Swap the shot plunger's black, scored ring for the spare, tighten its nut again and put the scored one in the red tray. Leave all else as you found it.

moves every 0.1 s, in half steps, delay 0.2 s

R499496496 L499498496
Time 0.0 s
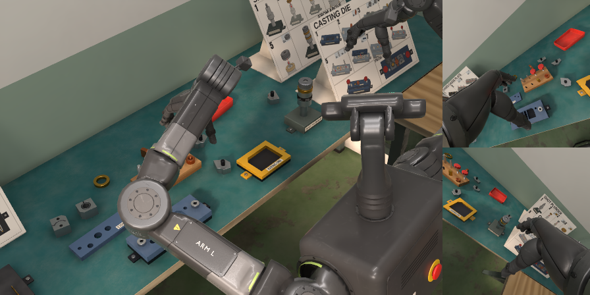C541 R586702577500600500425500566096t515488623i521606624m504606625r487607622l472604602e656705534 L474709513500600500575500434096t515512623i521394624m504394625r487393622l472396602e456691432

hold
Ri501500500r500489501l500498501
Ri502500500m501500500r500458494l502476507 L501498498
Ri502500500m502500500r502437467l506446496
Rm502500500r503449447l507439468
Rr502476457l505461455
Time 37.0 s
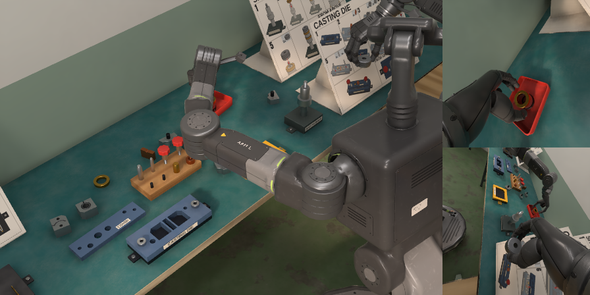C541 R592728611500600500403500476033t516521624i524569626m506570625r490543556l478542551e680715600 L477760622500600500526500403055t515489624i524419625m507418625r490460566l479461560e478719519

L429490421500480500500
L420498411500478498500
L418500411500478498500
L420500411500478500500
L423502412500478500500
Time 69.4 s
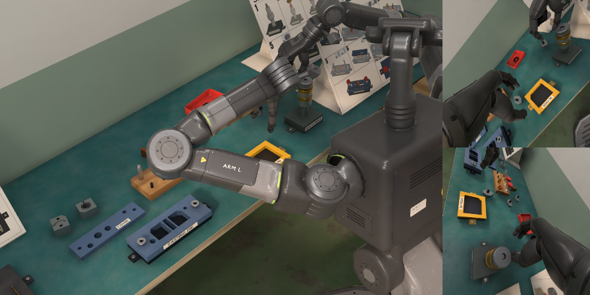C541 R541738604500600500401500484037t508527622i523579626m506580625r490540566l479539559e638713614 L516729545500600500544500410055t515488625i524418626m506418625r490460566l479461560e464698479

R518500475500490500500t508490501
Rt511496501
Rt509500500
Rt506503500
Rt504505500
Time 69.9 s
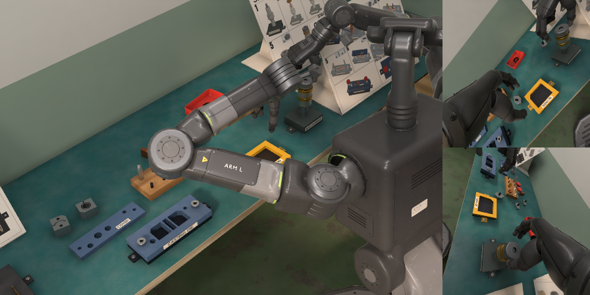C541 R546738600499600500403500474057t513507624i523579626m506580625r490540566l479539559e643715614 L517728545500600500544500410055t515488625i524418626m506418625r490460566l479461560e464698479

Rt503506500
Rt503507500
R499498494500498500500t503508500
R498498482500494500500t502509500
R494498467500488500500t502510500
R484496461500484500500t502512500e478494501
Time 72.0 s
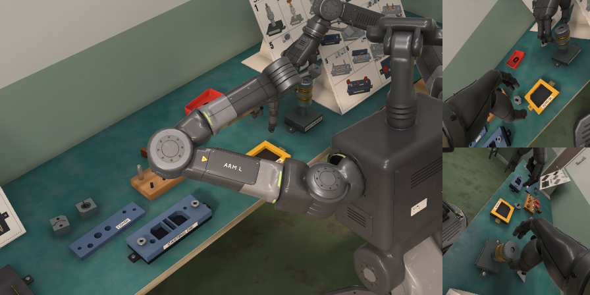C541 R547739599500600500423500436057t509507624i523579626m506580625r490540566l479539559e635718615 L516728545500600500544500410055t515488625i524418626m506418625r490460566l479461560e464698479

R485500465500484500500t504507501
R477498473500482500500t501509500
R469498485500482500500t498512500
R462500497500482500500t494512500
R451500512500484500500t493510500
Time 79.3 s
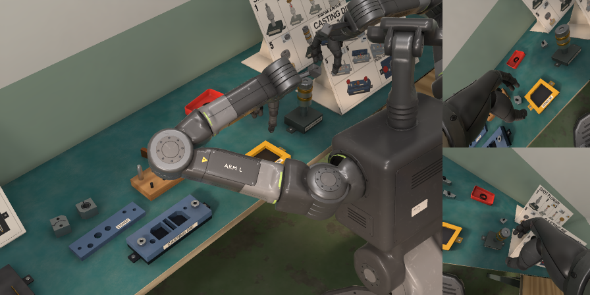C541 R561714585500600501449499586056t515511624i524583626m506582625r490540566l479539560e640681605 L516728545500600500544500410055t515488625i524418626m506418625r490460566l479461560e464698479

hold
R501496498
hold
hold
hold
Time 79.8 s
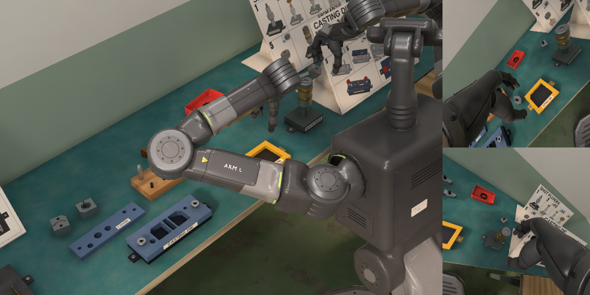C541 R561714585500600500449500586056t515511624i524583626m506582625r490540566l479539560e640680605 L516728545500600500544500410055t515488625i524418626m506418625r490460566l479461560e464698479

hold
hold
hold
hold
hold
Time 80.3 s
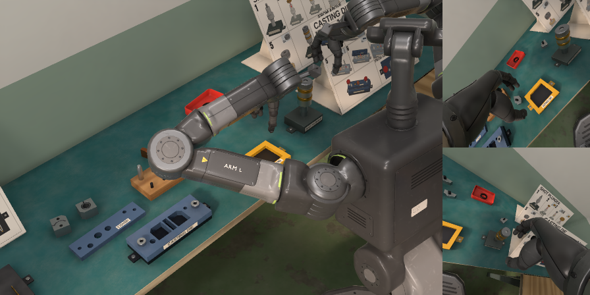C541 R561714585500600500449500586056t515511624i524583626m506582625r490540566l479539560e640680605 L516728545500600500544500410055t515488625i524418626m506418625r490460566l479461560e464698479

hold
hold
hold
hold
hold
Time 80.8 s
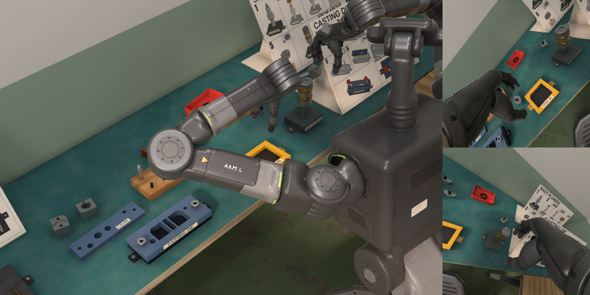C541 R561714585500600500449500586056t515511624i524583626m506582625r490540566l479539560e640680605 L516728545500600500544500410055t515488625i524418626m506418625r490460566l479461560e464698479

done
